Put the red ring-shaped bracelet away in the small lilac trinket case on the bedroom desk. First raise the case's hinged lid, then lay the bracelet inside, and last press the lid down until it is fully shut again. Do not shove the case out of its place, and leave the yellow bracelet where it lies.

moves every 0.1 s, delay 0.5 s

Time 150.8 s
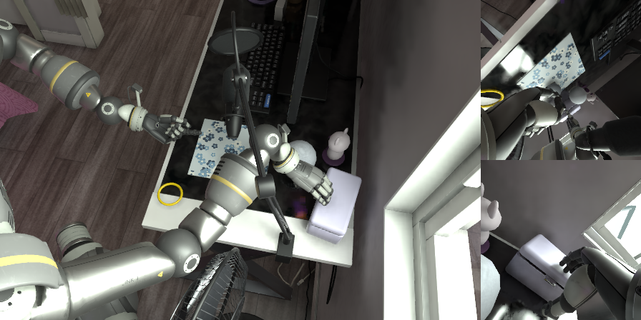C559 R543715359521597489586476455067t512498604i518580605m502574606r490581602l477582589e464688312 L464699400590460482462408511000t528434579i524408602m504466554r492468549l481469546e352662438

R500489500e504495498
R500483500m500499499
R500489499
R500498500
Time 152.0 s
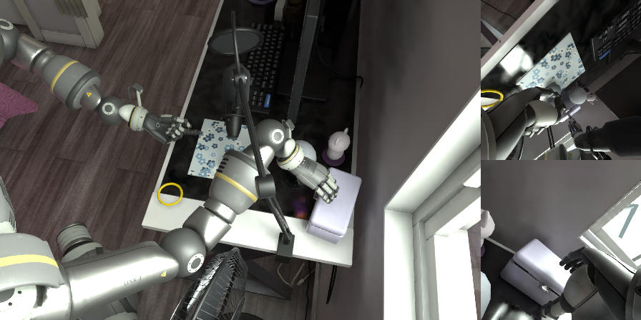C559 R544710359519598490586478454070t512498604i518580605m504581605r490581602l477582589e466686312 L464699400590461482462408511000t528434579i524408602m504466554r492468549l481469546e352662438

R497513501503507505500e502496504
R502512499503505504500e505495501
R507508497e504495501
R509503496e502496501
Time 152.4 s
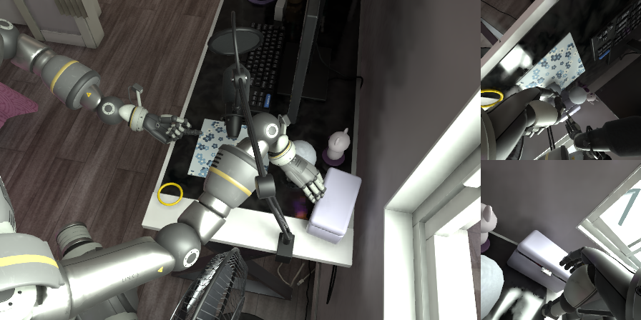C559 R535711361510599494581488443070t512498604i518580605m504581605r490581602l477582589e463687315 L464699400590461482462408511000t528434579i524408602m504466554r492468549l481469546e352662438

R510501495e503496501
R511501495500500500500e505496500
hold
R501500499
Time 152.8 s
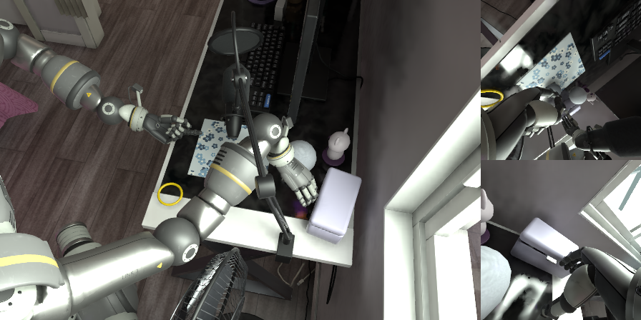C559 R533717361503600498575497434070t512498604i518580605m504581605r490581602l477582589e463686317 L464699400590461482462408511000t528434579i524408602m504466554r492468549l481469546e352662438

R494499503
R489499505
R491500504
hold
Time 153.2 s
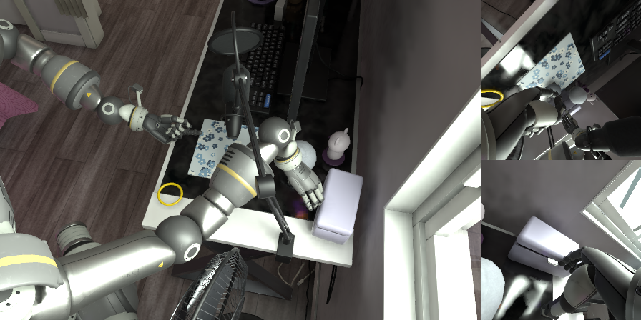C559 R538717359502600499575498434070t512498604i518580605m503581605r490581602l477582589e465684317 L464699400590461482462408511000t528434579i524408602m504466554r492468549l481469546e352662438

hold
R496499500502501500500
R492497500505501499500
R486496500509501498500
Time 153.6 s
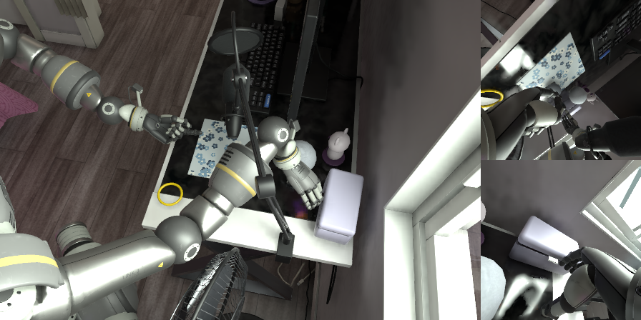C559 R536717360502600499575498434070t512498604i518580605m503581605r490581602l477582589e464685318 L464699400590461482462408511000t528434579i524408602m504466554r492468549l481469546e352662438

R482495499513501497500
R478496497515500495500
R475496495516500494500
R473498493516499493500e474530476
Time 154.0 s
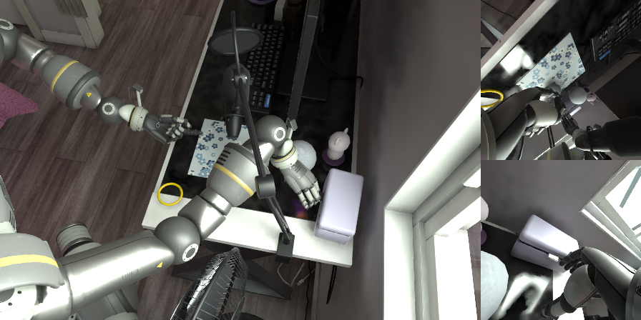C559 R534717361502600500574498433070t512498604i518580605m503581605r490581602l477582589e463686317 L464699400590461482462408511000t528434579i524408602m504466554r492468549l481469546e352662438

R472500492515497491500e472529472
R472504489512495489500
R473507487509493488500
R476511485505492487500
